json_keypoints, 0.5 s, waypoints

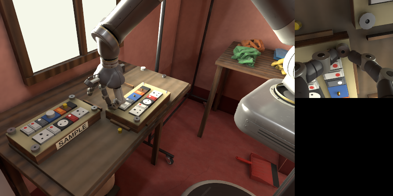R 561 323 95, 9 -5 -100, 99 9 8, 16, tips 0 -22 175, 30 104 172, 0 17 177, -30 104 172. Camera 4 662 566, 59 -57 -57, -66 -75 7
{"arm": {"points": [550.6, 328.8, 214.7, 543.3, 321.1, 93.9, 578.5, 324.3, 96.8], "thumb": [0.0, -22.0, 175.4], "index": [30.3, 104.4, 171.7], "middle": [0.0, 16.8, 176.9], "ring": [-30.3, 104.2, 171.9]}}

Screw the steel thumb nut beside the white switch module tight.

{"arm": {"points": [554.0, 341.6, 212.0, 555.0, 336.2, 91.6, 565.2, 317.7, 94.4], "thumb": [0.0, -18.5, 174.7], "index": [30.3, 110.4, 168.4], "middle": [0.0, 14.0, 176.3], "ring": [-30.3, 110.0, 168.5]}}
